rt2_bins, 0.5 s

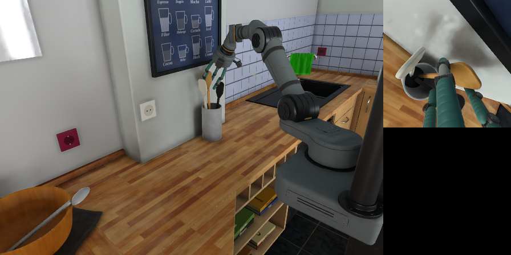R 768 -250 320, 54 -2 -84, 84 -4 54, 63. Base. Camera -132 765 686, 65 -63 -42, -71 -71 -4

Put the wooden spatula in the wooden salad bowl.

0 90 127 215 128 99 116 207 128 128 128
